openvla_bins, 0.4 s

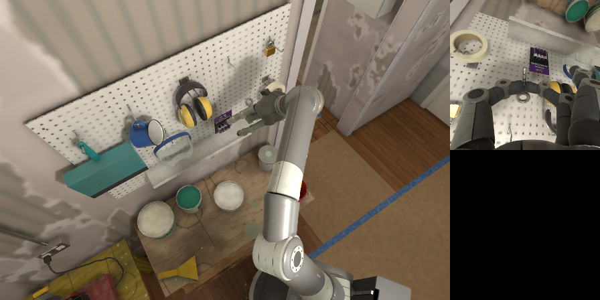R 106 -147 993, -39 -6 92, -70 67 -25, 0, tips 0 -14 158, 30 95 176, 0 9 160, -30 106 171. Camera 1519, -6 -48 -87

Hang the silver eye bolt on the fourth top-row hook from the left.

117 81 82 139 117 130 1 128 128 128 128 128 128 128 128 128 128 128 128
